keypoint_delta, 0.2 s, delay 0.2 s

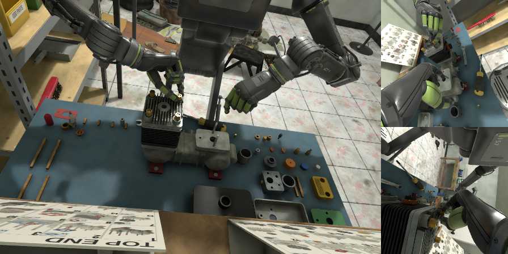R 44 442 501, 62 62 -48, 64 -5 77, 2, tips 12 35 124, 16 60 124, 7 45 62, -10 42 56, -22 42 50. L 232 480 518, 0 100 0, 95 0 30, 39, tips 15 -10 124, 15 -84 125, 7 -43 74, -10 -40 66, -21 -39 60. Base. Camera 662, 13 74 66, 98 -18 0

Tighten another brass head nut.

R499489481509518537498518533t502506499i501499499m500499506r500499504l501498504 L501501500500499499500499499t500501501i500500500m500500499r500500499l500500500 B500500500
